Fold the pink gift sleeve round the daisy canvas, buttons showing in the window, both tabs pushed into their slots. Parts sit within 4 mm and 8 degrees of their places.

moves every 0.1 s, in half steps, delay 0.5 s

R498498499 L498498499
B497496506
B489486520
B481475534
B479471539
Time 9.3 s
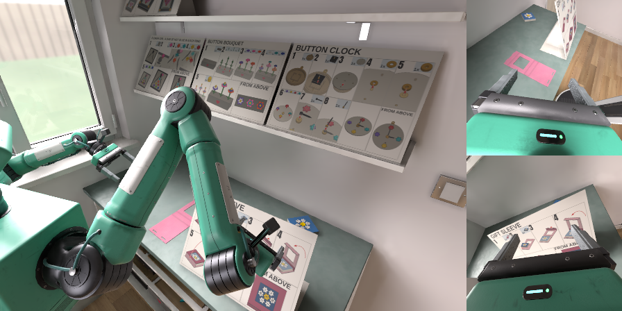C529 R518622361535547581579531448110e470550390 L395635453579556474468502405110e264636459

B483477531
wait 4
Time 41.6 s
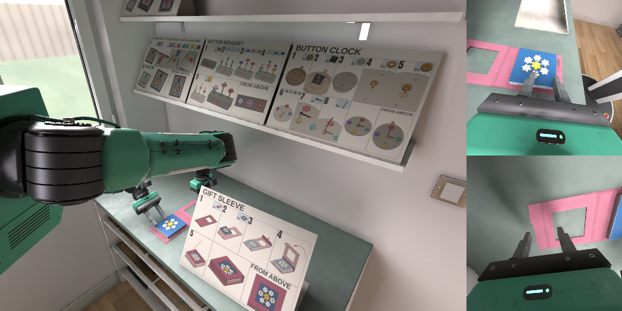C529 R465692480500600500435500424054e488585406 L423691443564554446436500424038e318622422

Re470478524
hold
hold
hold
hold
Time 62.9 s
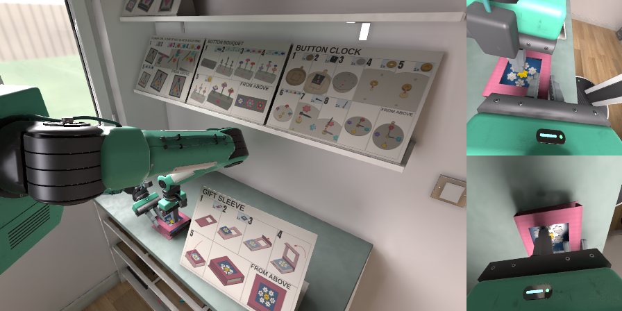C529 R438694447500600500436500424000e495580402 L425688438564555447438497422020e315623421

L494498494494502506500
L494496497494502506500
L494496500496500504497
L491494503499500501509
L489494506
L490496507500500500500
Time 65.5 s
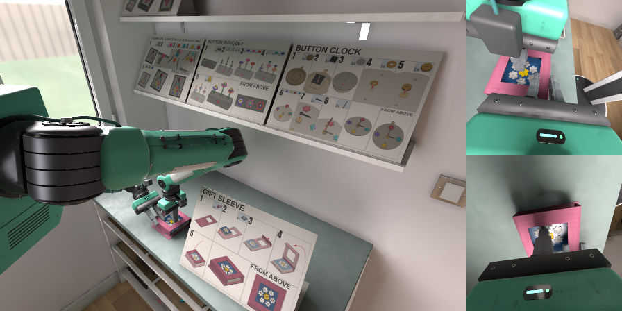C529 R438694447500600500435500424000e495580402 L423688439563556446436496423020e316622422

hold
L497506497503500497500
L497512497506500494500
L497512497
L499508499
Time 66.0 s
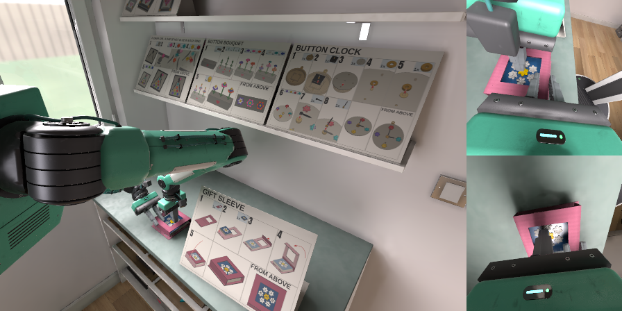C529 R438694447500600500435500424000e495580402 L423688439563556446436498423020e315623422

hold
L500508500
L501508501
L503508503
L503508503
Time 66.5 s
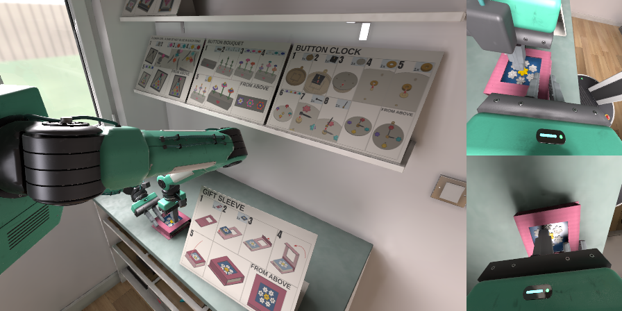C529 R438694447500600500436500424000e495580402 L423689439565555448436502423020e314623421

L503508503
L501508501
L500506500
L499510499
L499512499
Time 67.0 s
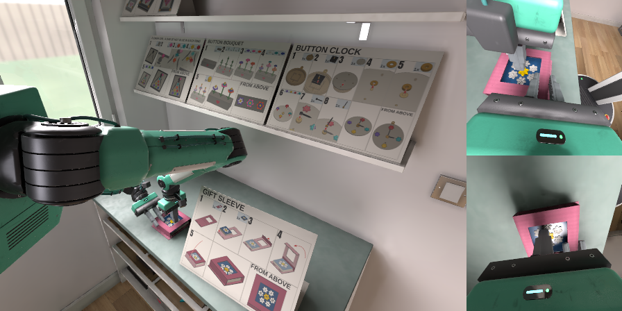C529 R438694447501600500436500424000e494581402 L423689439565555447436501423020e315623421

hold
hold
L499506499500500500500
L499502499
L499498499
L499496499
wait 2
L499498499
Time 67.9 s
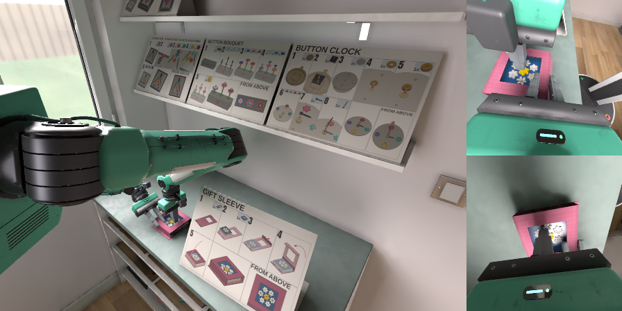C529 R438694447500600500436500424000e494581402 L423690439565555448436502423020e316623421

R499510499 L499500499500500500510
L499500499500500500507
hold
hold
R499508499 L499498499
R499506499 L497488500
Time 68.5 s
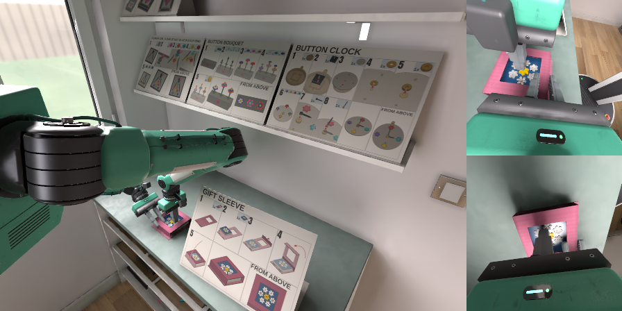C529 R438694447500600500436500424000e495580402 L423690439565555447436502423021e315624421

R499500499 L494476503
R499480499e503484503 L486460511
R499454499e513468502 L477448517
R500428497e520460497 L464440526
R499418493501500499530e520456497 L457442531
R493428490511500492500e511456503 L461456529
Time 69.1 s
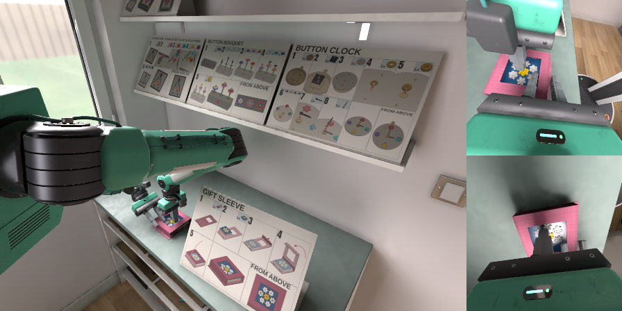C529 R438694447501600499436500424000e494580402 L423688439565555447436502423027e315623421

R490450487519500485500 L471472519
R492474491513500487500 L484486510
R496490496 L494494503
hold
hold
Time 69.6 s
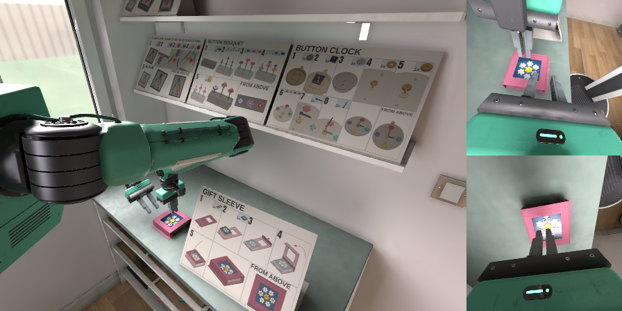C529 R437679447501600501435502424019e499572402 L415675446565556448436502423027e305618426

hold
hold
hold
R499500496
hold
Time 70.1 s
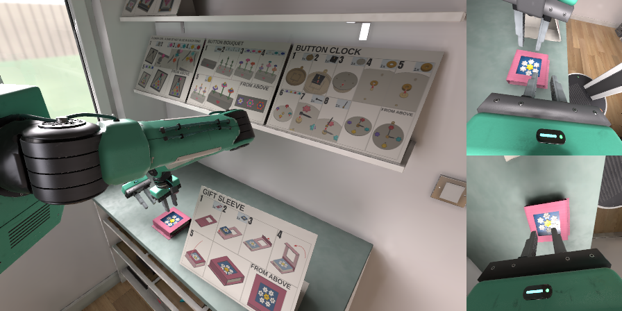C529 R436674445508599509436512424030e499567403 L413673449565555447436501423027e302616427

hold
hold
hold
hold
hold
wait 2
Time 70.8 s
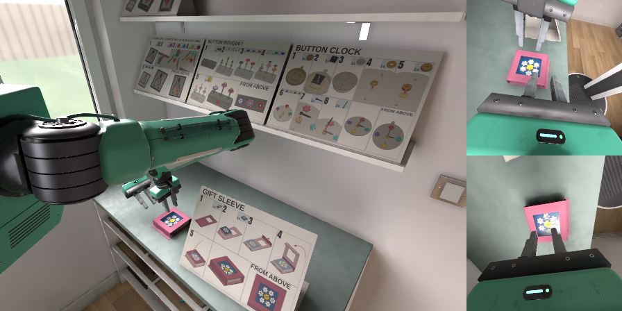C529 R436674445508599509436512424030e499567403 L413673448565555447436502423027e302616427

hold
hold
hold
hold
hold
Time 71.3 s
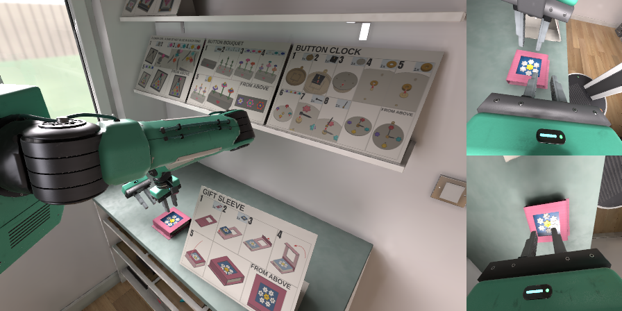C529 R436674445508599509436512424030e499567403 L413673448565555447436502423027e302617427

done
